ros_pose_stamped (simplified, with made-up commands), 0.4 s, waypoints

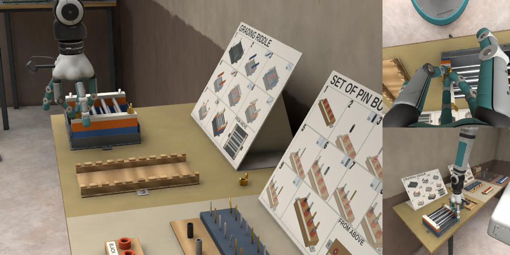R 429 -43 95, 0 0 -100, 93 36 0, 9, tips 0 -11 146, 91 -29 144, 9 9 147, -7 11 146, -91 -30 144. Base. Camera 145 -1547 578, 34 88 -33, 93 -37 -1
pose: {position: {x: 0.4285, y: -0.0432, z: 0.0955}, orientation: {x: -0.566, y: -0.824, z: 0.002, w: 0.000}}
gripper: {position: 0.0085}
thumb: {thumb_x: 0.0000, thumb_y: -0.0114, thumb_z: 0.1464}
index: {index_x: 0.0908, index_y: -0.0292, index_z: 0.1443}
middle: {middle_x: 0.0086, middle_y: 0.0089, middle_z: 0.1466}
ring: {ring_x: -0.0067, ring_y: 0.0112, ring_z: 0.1458}
little: {little_x: -0.0905, little_y: -0.0295, little_z: 0.1445}
base: {forward: 0.0000, left: 0.0000, turn_left: 0.000}

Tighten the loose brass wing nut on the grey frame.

pose: {position: {x: 0.4285, y: -0.0433, z: 0.0959}, orientation: {x: -0.817, y: -0.577, z: 0.001, w: -0.003}}
gripper: {position: 0.0192}
thumb: {thumb_x: 0.0010, thumb_y: 0.0196, thumb_z: 0.1224}
index: {index_x: 0.0889, index_y: -0.0287, index_z: 0.1451}
middle: {middle_x: -0.0124, middle_y: -0.0131, middle_z: 0.1246}
ring: {ring_x: 0.0076, ring_y: -0.0128, ring_z: 0.1258}
little: {little_x: -0.0886, little_y: -0.0286, little_z: 0.1452}
